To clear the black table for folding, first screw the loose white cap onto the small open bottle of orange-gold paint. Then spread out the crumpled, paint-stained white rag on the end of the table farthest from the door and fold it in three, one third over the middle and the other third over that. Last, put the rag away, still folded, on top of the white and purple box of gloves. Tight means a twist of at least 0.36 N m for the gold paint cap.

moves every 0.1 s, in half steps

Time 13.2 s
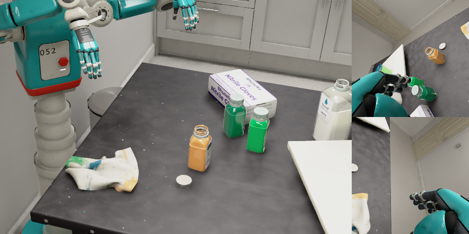C533 R457646529500600500549500413063t510492581i514569582m503570583r492570580l481569568e396627545 L509646598500600500451500587063t510508581i514431582m503430583r492430580l481431568e495646653

R496500501 L498498501
hold
L496500501r500507501l500501501
Li501500500m501500500r500528496l501516505
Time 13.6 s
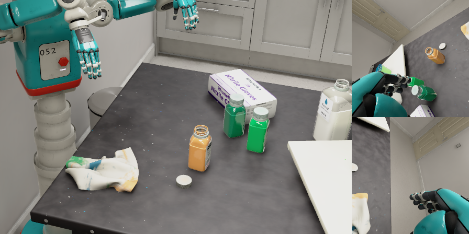C533 R457646529500600500549500413063t510492581i514569582m503570583r492570580l481569568e396627545 L509646598500600500451500587063t510508581i514431582m503430583r492434581l481432568e495646653

Li502500500r501542478l504536497
Lr502535465l505541479
Lm501500500r501517471l504527470
Lr500503485l501509475
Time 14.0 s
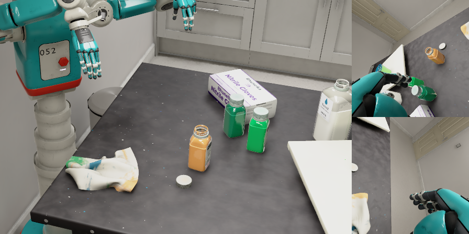C533 R457646529500600500549500413063t510492581i514569582m503570583r492570580l481569568e396627545 L509646598500600500451500587063t510508581i516431582m504430583r493474548l486475548e495646653

Lr500500496
Ll500499495
L516504502492496498500r500500498
L547514504483490495500t500499500i500501500m500501500
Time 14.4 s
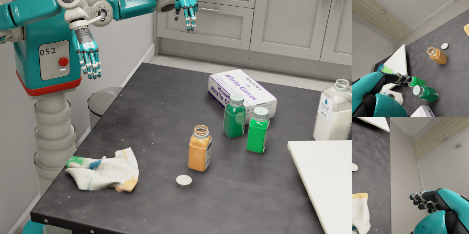C533 R457646529500600500549500413063t510492581i514569582m503570583r492570580l481569568e396627545 L512646598501600496449503586063t510508581i516431582m504430583r493474546l486474540e496647652

L576524503471486492500
L597530502463482490500r500500499
R498498501 L599540493465482491500m500501500
L593552477473484491500t500499501i500501501m500501500
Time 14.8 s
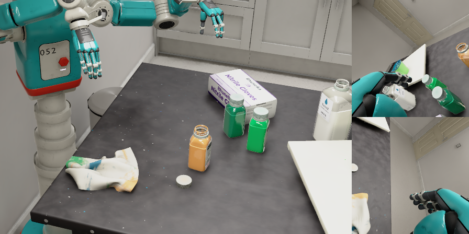C533 R457646529500600500549500413063t510492581i514569582m503570583r492570580l481569568e396627545 L532654596507596473440526576063t510507581i516432582m504431583r493474545l486474539e496660650

L575556460484488492500m500501500r500500499
L555558448
L539556444499496496500m500501500e511490474
L523554434503500495500e515516444
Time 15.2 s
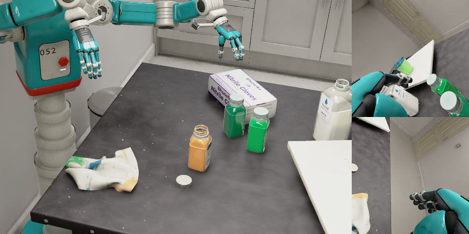C533 R457646529500600500549500413063t510492581i514569582m503570583r492570580l481569568e396627545 L544666585512595470437531572063t510506582i516433583m504432583r493474544l486474539e497660647

L503548416510508492500t500499500i500501500m500501500
L483538400517516490500t500494501m500503500
L466530392520522487500t500499500m500501500
L458526390522526485500
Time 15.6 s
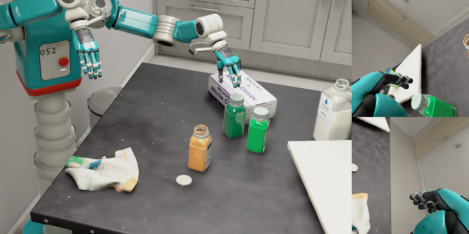C533 R457646528500600500549500413063t510492581i514569582m503570583r492570580l481569568e396627545 L541675564516597480449526582058t510502582i516434583m504434583r493474544l486474539e499666629

L454524391523526483500
L446516399522528479500i500501500
L435506407522530473500m500501500
L427500415520532470500
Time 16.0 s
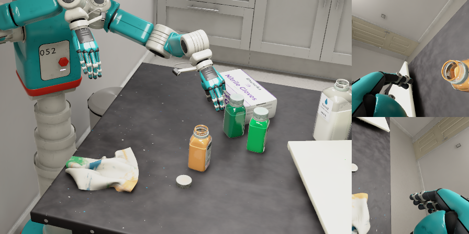C533 R457646528500600500549500413063t510492581i514569582m503570583r492570580l481569568e396627545 L530678543530595491472518594060t510504582i516435583m504434583r493474544l486474539e496666611

L422498418521534468500t500499500
L422498420521534468500
L422496420521534468500
L430496428518532472500
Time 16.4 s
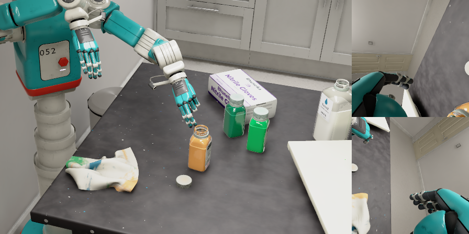C533 R457646528500600500549500413063t510492581i514569582m503570583r492570580l481569568e396627545 L515677525550587495499506600058t510503582i516435583m504435583r493474544l486474539e489663597

L439496439515526475500
L462498465510516484500
L482498489
hold
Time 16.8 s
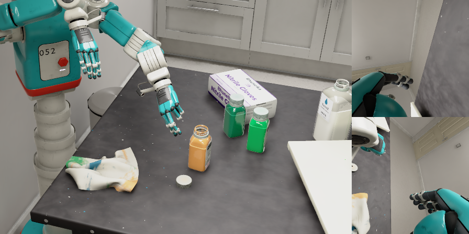C533 R457646528500600500549500413063t510492581i514569582m503570583r492570580l481569568e396627545 L508677518557582495509500600058t510503582i516435583m504435583r493474544l486474539e482660589

hold
hold
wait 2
L494500507
hold
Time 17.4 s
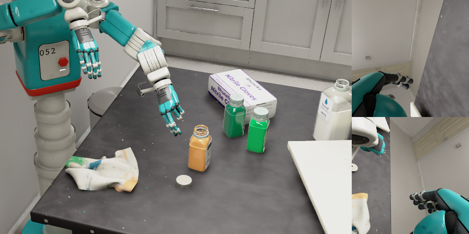C533 R457646528500600500549500413063t510492581i514569582m503570583r492570580l481569568e396627545 L508677518557582495509500600058t510503582i516435583m504435583r493474544l486474539e482660589

L496498507
hold
hold
R497500503
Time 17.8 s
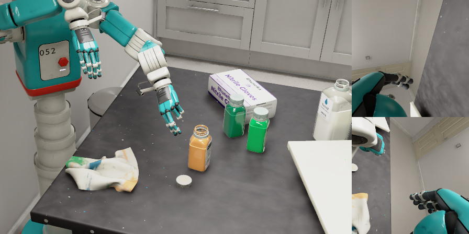C533 R457646528500600500549500413063t510492581i514569582m503570583r492570580l481569568e396627545 L508677519557582495509500600058t510503582i516435583m504435583r493474544l486474539e483660589

R497508503e504512499 L497508503e495508495
R498522501e505528497 L497522503e496526493
R498538499e505544495 L497538503e496546493
R498550499e504552493 L497548503e496556493
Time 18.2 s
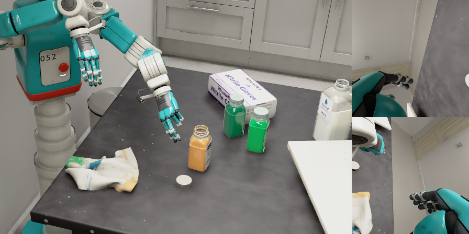C533 R457652528500600500549500413063t510492581i514569582m503570583r492570580l481569568e396632545 L508683519557582495509500600058t510503582i516435583m504435583r493474544l486474539e483666589

R498558501e503556490 L497558503e496560493
R497552503e503552490 L497550503e498554493
R495542503e504546493 L497542503e498548493
R495538503e503544495 L497538505e500546494
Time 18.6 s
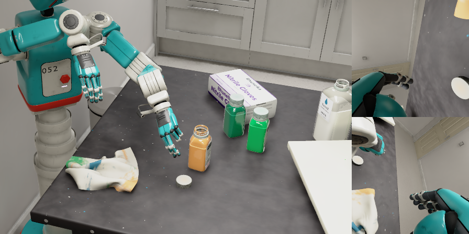C533 R457663528500600500549500413063t510492581i514569582m503570583r492570580l481569568e396642543 L508694519557582495509500600058t510503582i516435583m504435583r493474544l486474539e483678588

R498538501e505544495 L497536505e500546494
R498538501e505544495 L497536503e500546492
R497540503e505546495 L497540503e498548491
R497540503e506546493 L497540503e498548491
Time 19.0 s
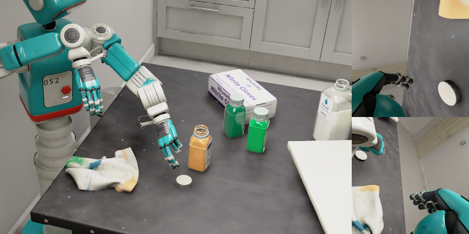C533 R457672528500600500549500413063t510492581i514569582m503570583r492570580l481569568e396651542 L508703519557582495509500600058t510503582i516435583m504435583r493474544l486474539e484689588

R497532503e505542495 L497530503e500544492
R497516503e507530498 L497516503e498530491
L497502503
R497498503
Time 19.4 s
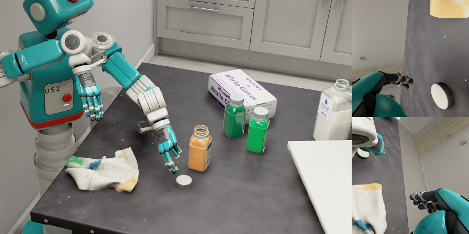C533 R457674528500600500549500413063t510492581i514569582m503570583r492570580l481569568e397657541 L508705519557582495509500600058t510503582i516435583m504435583r493474544l486474539e484696587

hold
hold
L497500503
L502510499499500502500
L515528491500498506500
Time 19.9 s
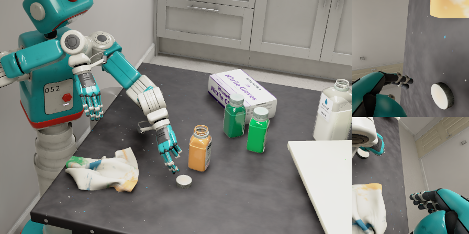C533 R457675529500600500549500413063t510492581i514569582m503570583r492570580l481569568e397656541 L509706519557582495509500600058t510503582i516435583m504435583r493474544l486474539e484695587

L520540487500496508500
L520540489500496508500
L512538495500496506500
L504532501
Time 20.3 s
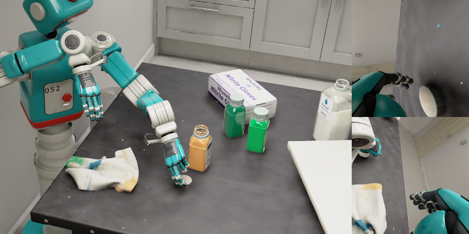C533 R457675528500600500549500413063t510492581i514569582m503570583r492570580l481569568e397656541 L513715515552585497506500600058t510503582i516435583m504435583r493474544l486474539e481694584

L497526503
L497520503
L497514505
Li501501500
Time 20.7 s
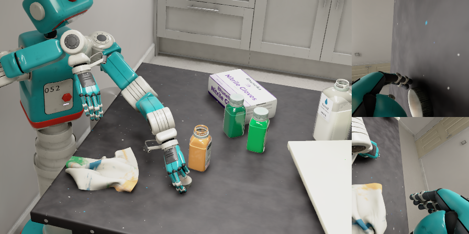C533 R457674529500600500549500413063t510492581i514569582m503570583r492570580l481569568e397656541 L513719515552585496506501600059t510503582i514434583m504435583r493474544l486474539e481696584

hold
Li502502500
hold
L499502504t500496501i503503501m500502500
L500498506t500489501i502507502m500505500r500499499l500500499
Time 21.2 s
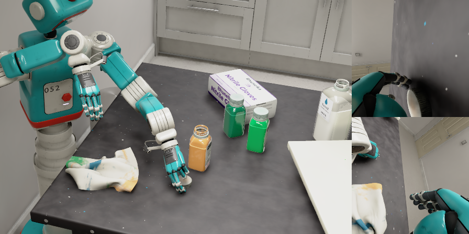C533 R457675528500600500549500413063t510492581i514569582m503570583r492570580l481569568e397657541 L513719515552585496506501600058t510503582i513434582m504435583r493474544l486474539e481696584

L502496507t500482501i502510502m500509500r500500498l500500498
Lt501482499i501512501m500509499
Lt501486498i501512500m500507499r500500498l501500498
Lt501485496i501518498m500512498r500500498
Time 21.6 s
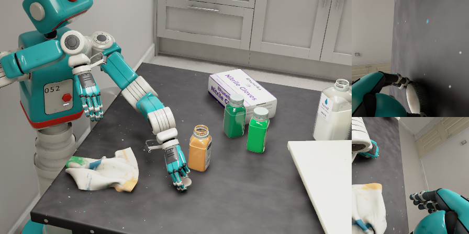C533 R457675528500600500549500413063t510492581i514569582m503570583r492570580l481569568e397657541 L513718515552586496506501600037t511488583i514440583m504442582r493474542l486474537e481695584

Lt500485495i501515498m500515497l501500498
Li501513499m500514498r500500498
Lt500482495i501510499m500511498
Li500509500m500509499r500500498l500500498
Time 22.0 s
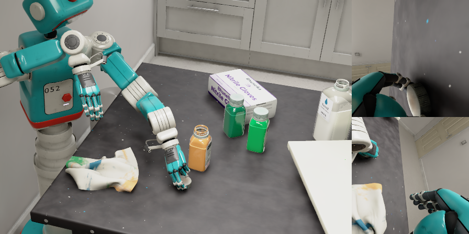C533 R457675528500600500549500413063t510492581i514569582m503570583r492570580l481569568e397657541 L513718515552585497506501600035t510489582i515444582m504445582r493474540l486474536e481695584

hold
L496492507
L494478509
L486468513t501485497i500508499r500499499l500499500
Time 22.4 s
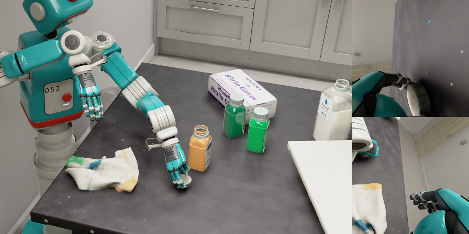C533 R457675528500600500549500413063t510492581i514569582m503570583r492570580l481569568e397657541 L513717516552586497506500600035t510489582i515444583m504444583r493474539l486474534e481695585

L476466521t501488498i500506500m500508499
L471470525
L471474525t501487498r500499499
L476482521l500499499
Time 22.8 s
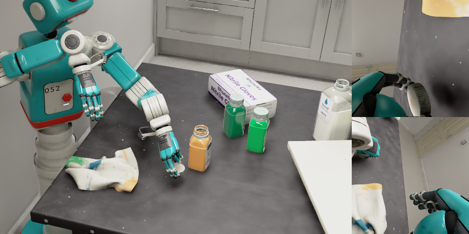C533 R457675529500600500549500413063t510492581i514569582m503570583r492570580l481569568e397656541 L508710520552585497506500600035t510490582i515444583m505445583r493473538l486473534e484698588

hold
hold
hold
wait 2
L498496501
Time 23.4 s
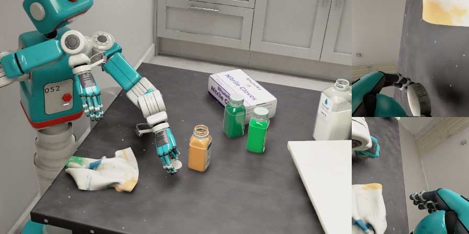C533 R457675529500600500549500413063t510492581i514569582m503570583r492570580l481569568e397656541 L507710521552586497506500600035t510490582i516444583m505445583r494472537l486472533e484698588

hold
Lt502486497i499506499m499508498r500499500
hold
hold
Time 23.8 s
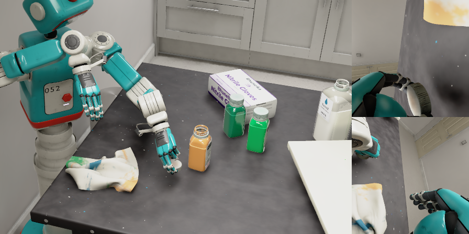C533 R457675528500600500549500413063t510492581i514569582m503570583r492570580l481569568e397656541 L507709521552586497506500600035t512490582i515444583m504445583r494472537l486472533e484698588

R497496503 L497494503
R497484503e503488503 L497482503e493482496
R497466503e503472505 L497466503e491464496
R497452503e502460507 L497452503t499487498e489452495
